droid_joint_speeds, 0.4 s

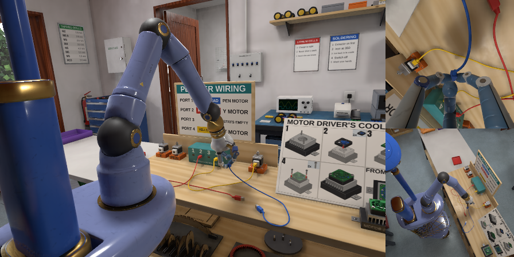R joints -8 31 -25 125 -103 -11 -22, 516 -115 93, 38 -12 -92, -40 87 -28, 13, tips 0 -4 140, 10 15 144, 18 -10 95. Torso joints 580. Base. Camera -372 -489 485, 83 51 -24, 51 -86 -6

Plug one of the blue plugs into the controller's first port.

[-0.91, 0.39, -0.11, -0.28, 0.76, 1.25, 0.20, 1.00, 0.000, 0.000, 0.000, 0.000, 0.000, 0.000, 0.000, 0.000, 0.000, -0.002, 0.000, 0.000, 0.000]
